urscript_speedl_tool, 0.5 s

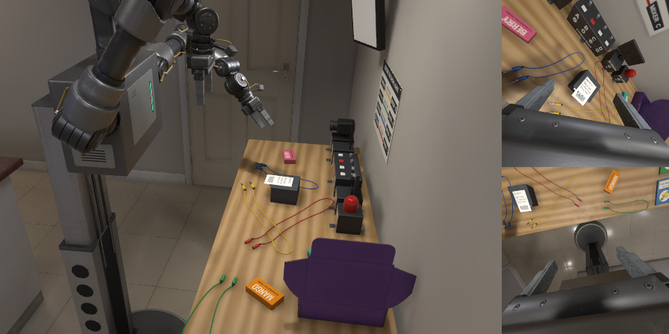R -127 400 1168, 0 100 0, -10 0 -100, 110. L 77 681 1615, 61 76 -20, 28 -45 -85, 110. Base. Camera 962, 1 48 88, 100 -2 0

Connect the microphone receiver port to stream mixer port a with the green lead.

speedl(in_tool([0.000, 0.000, 0.000, 0.00, 0.00, 0.00]), a=5) # right
rq_move(0) # right
speedl(in_tool([-0.057, -0.062, 0.107, 0.14, 0.71, -0.92]), a=5) # left
rq_move(0) # left
set_base([0.000, 0.000, 0.000])
